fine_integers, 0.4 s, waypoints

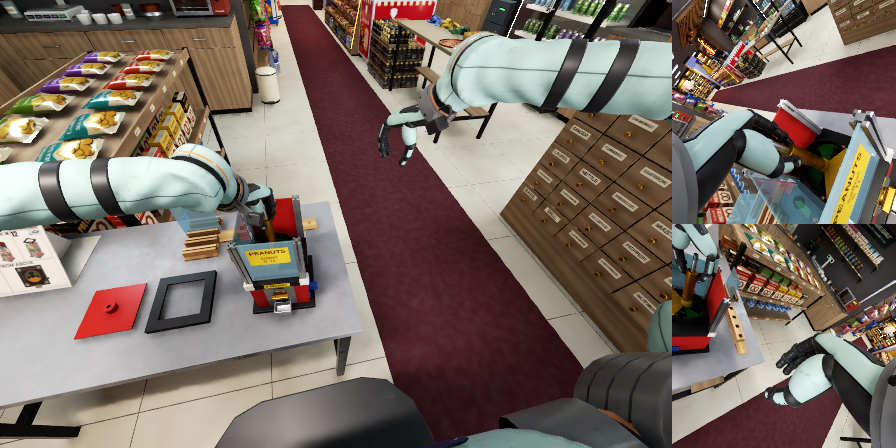R 510 -227 383, 0 0 -100, 86 50 0, 29, tips 12 18 105, 18 60 106, 3 60 105. L 479 51 280, -2 1 -100, -87 49 2, 12, tips 15 -27 104, 18 -53 106, 3 -49 105. Base. Head -12 45. Camera 108 -18 670, 64 -15 -75, -21 -98 1
50950,-22731,38294,-15667,-27225,18,2907,1206,1826,10484,1772,5993,10584,315,5992,10532,47869,5141,27951,15804,-27058,-253,1167,1516,-2659,10448,1808,-5320,10557,330,-4852,10473,0,0,0,-2084,7865

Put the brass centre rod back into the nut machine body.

50902,-22767,38307,-15670,-27224,18,2971,1219,1824,10486,1769,6056,10585,318,5961,10531,48098,5166,28027,2531,-31288,-201,0,1409,-3970,10045,1685,-3937,10058,312,-4755,10389,-7,-11,3,-2058,7865
